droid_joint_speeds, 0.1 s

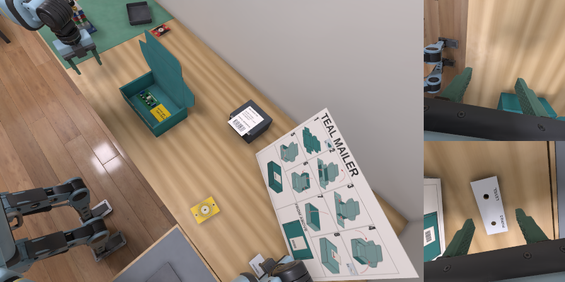R joints 103 61 -72 47 82 -87 -103, 542 -633 45, 0 0 -100, -100 3 1, 69. L joints 122 60 -90 116 91 -91 -33, 460 287 126, 1 0 -100, 100 0 1, 72. Torso joints 368. Base. Camera 428 -472 769, 30 33 -89, 79 -60 5

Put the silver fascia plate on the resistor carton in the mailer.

[-0.06, -0.11, 0.00, -0.23, -0.01, 0.10, -0.13, 0.37, 0.00, 0.00, 0.00, -0.01, 0.00, 0.00, 0.00, 0.34, 0.000, 0.000, 0.000, 0.00]
